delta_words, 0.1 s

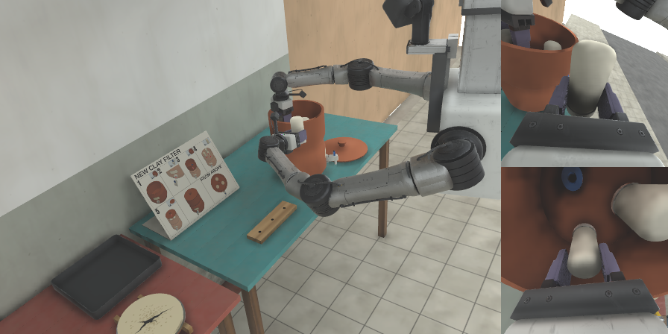R 32 802 1699, 0 100 0, 51 0 -86, 47. L 75 759 1465, 66 14 74, 75 -16 -64, 47. Base. Camera 1086, -7 51 86, 99 14 0

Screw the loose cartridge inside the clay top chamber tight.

R up 1 cw 13 close 2 L right 0 close 5 B500500500
